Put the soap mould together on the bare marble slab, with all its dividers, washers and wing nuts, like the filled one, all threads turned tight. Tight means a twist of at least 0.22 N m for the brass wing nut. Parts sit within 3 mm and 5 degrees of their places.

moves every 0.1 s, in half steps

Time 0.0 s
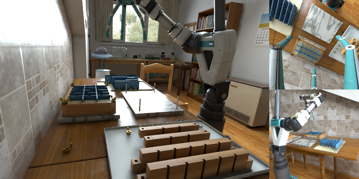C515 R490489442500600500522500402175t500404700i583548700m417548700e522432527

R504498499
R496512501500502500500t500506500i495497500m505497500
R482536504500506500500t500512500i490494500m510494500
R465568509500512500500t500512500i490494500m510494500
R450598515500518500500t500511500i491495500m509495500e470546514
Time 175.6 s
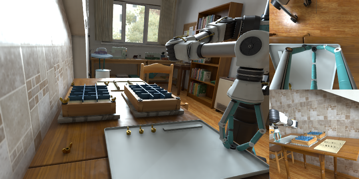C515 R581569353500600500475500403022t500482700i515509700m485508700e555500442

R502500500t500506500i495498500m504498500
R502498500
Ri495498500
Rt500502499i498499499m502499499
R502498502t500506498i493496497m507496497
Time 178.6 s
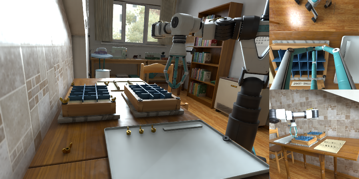C515 R553544439500600499475499403007t500491698i509505698m491505698e546468531

R447498666e604404654
R447498666
R447498665
R448500660
R456508638e595448574
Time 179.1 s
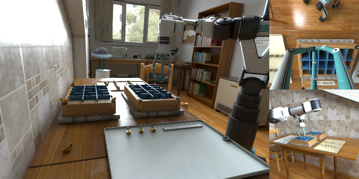C515 R542544473500600499475500403007t500491698i509505698m491505698e569449558

R465516607
R479516566
R491514533
hold
hold
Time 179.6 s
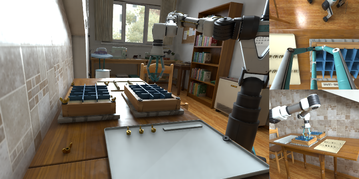C515 R537547487500600500475500403007t500491698i509505698m491505698e578445565

hold
hold
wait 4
R504502499
R506506499
R506510499
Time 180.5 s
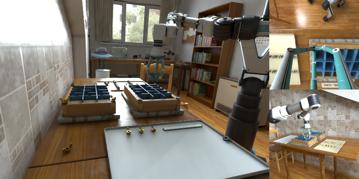C515 R537548487500600500475500403007t500491698i509505698m491505698e577445565

R506510499
R504510499
R502508500
R502506500
hold
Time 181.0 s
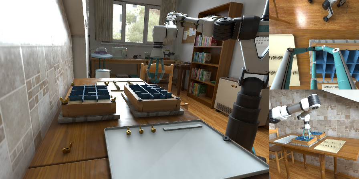C515 R537551487500600500475500403007t500490698i509505698m491505698e577445564

hold
hold
R504502499
R504506499t500501500i498499499m502499499
R504506499t500494501i504503501m496503501
Rt500490502i508505502m493505502
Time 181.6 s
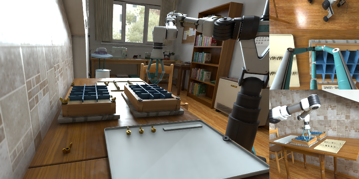C515 R537552487500600500475500403007t500490698i508504698m491505698e576445564

R502500500i509505502m492505502
hold
R502490500t500499500
R502478502
R502464502
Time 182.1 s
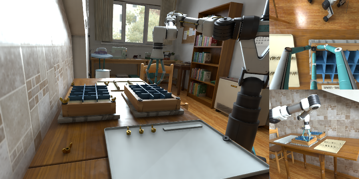C515 R537551487500600500475500403026t500480700i517510700m483510700e576445564

R502458502
R502466500
hold
hold
hold
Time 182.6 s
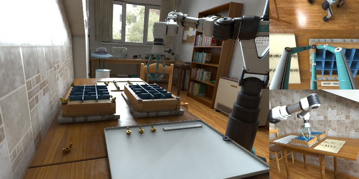C515 R537546487500600500475500403027t500480700i517510700m483510700e578444565

hold
R515492472t500498500i501501500m499501500e482516492
R526490439
R539490396
R545494366
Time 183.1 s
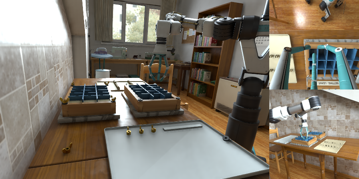C515 R540545479500600500475500403029t500479700i518510700m482511700e573447562

R553496344
R561496336
R567496335
R572496336
R572498336
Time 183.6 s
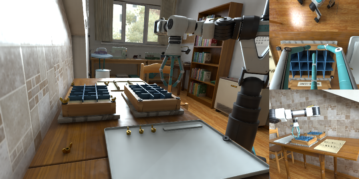C515 R552544443500600500475500403029t500479700i518510700m482511700e550463538

R572498336
R569498334e445590319
R567496335
R567496333
R567496335
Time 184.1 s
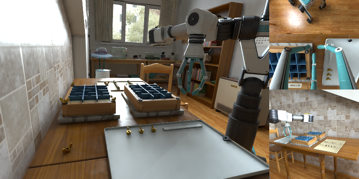C515 R565545409500600500475501403030t500479700i518511700m482511700e538482499

R567496335
R567496335
R567496335
R566502339
R560528357e551520365
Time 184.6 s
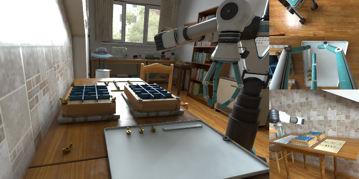C515 R578545375500600501475501403030t500479700i518511700m482511700e543490461

R549558381
R531580424
R516584462
R506560491
R502532502
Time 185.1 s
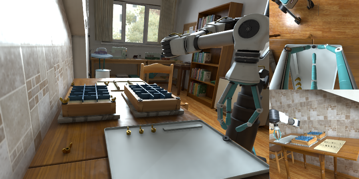C515 R583559363500600501475501403030t500479700i518511700m482511700e550496447

hold
hold
hold
hold
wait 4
R501508514
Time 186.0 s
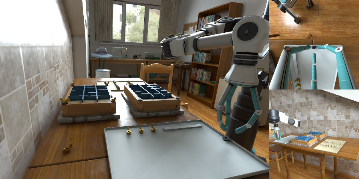C515 R583560363500600500475500403030t500479700i518511700m482511700e550497448

R501516526
R501522533
R502522530
R502526520
R502528510
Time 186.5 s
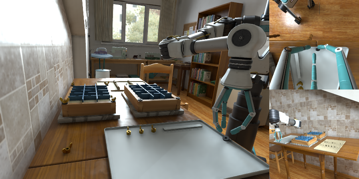C515 R583564368500600500475500403030t500479700i518511700m482511700e549499453

R503522504
R502512500
R496502499
R489498496
R485498495
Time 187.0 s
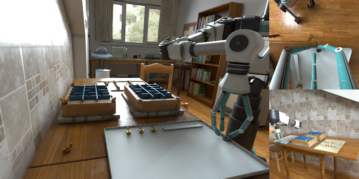C515 R582567368500600500475500403030t500479700i518511700m482511700e549501454

R485498495
R485498495
R485496495
R485498495
R487498495
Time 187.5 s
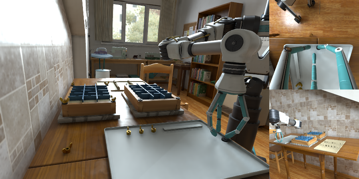C515 R578567367500600500475500403030t500479700i518511700m482511700e549500454

R498484488
R510468481
R520458477
R521460481
R514472489
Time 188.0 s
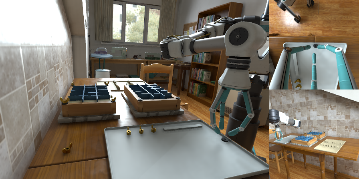C515 R579562363500600500475500403030t500479700i518511700m482511700e550498450

hold
hold
hold
hold
R497510507
R493522514
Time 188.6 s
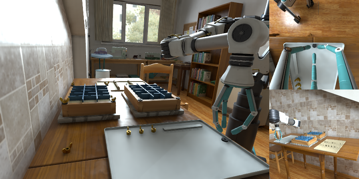C515 R579561363500600500475500403030t500479700i518511700m482511700e550498449

R490528519e492506522
R492528518
R497526513
R498528509
R500522502
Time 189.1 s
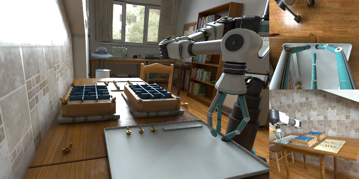C515 R578567366500600500475500403030t500479700i518511700m482511700e549500453

R500512500
R496502499
R489502498
R485502497
R483502497i500502501
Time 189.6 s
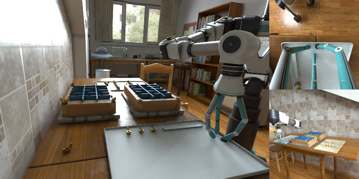C515 R576568365500600500475500403029t500479700i518509699m482511700e549500453

R487502499
R492500500i500503501
R498492500
R502480500i500504501
R516472488
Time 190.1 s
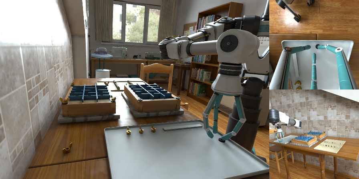C515 R575568365500600500475500403030t500479700i518512700m482511700e549499453

R528466478i501500500
R528476480i500498500
hold
R507494496
hold
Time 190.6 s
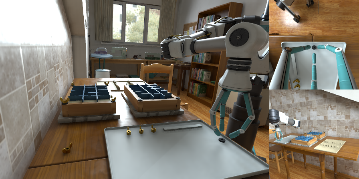C515 R578564362500600500475500403030t500479700i518511700m482511700e550498449

hold
hold
R502506502500500502500t500501500i499499500m501499500
R500514502
R502522502
R500522502
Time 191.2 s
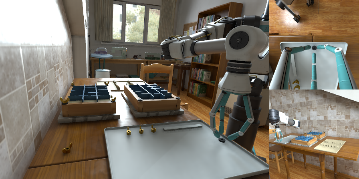C515 R578566362500600500475500403027t500479700i517510700m483510700e551499449

R502522502
R502520500
R502514500
hold
hold
hold
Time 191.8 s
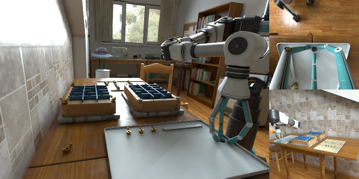C515 R578569362499600500475500403027t500479700i517509700m483510700e551501449

R502498502t500506500i495498500m504497500
hold
R502496502t500506500m505497500
Rt500506500i495497500m505498500
Rt500506500m505498500
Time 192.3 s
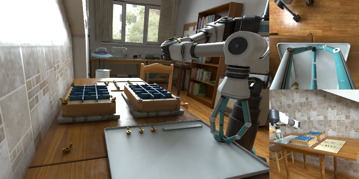C515 R578569362499600500475500403015t500487700i512507700m487507700e551501449

Rt500502499i498499499m502499499
Rt500505497i493496496m508495496
Rt500507497i490494496m510493496
R502496502i491495497
R502494502i494497498m506497498
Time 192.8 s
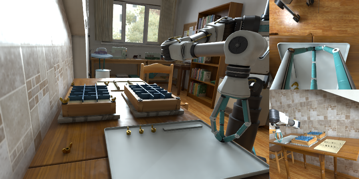C515 R578569362499600500475500403007t500491698i509505698m491505699e551501449

R502488502
R502480502
R502456500
R502428500e491464494
R496396509
